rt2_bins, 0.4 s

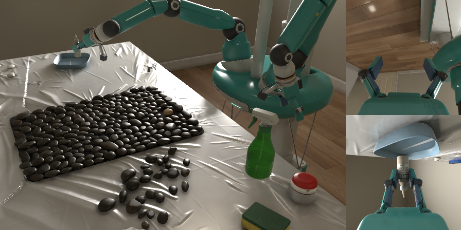R 749 -420 835, 43 -75 -51, 87 50 -1, 27. L 227 391 772, -33 9 -94, -26 -97 0, 96. Camera 1142 1196 1404, -42 -76 -49, -88 47 2

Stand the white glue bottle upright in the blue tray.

0 128 128 108 128 128 128 196 128 128 128 128 128 128 0
